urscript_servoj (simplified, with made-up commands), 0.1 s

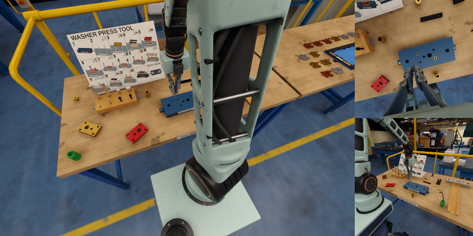R joints -18 12 -25 120 7 49 -11, 417 -33 145, 1 1 -100, -1 -100 -1, 6. Torso joints 384. Base. Camera -15 111 626, 50 -18 -85, -34 -94 0
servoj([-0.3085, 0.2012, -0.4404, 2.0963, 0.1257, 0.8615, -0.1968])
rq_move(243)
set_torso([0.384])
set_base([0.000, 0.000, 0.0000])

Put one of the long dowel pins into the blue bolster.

servoj([-0.2749, 0.2403, -0.4738, 2.1435, 0.1573, 0.7819, -0.2892])
rq_move(255)
set_torso([0.383])
set_base([0.000, 0.000, 0.0003])
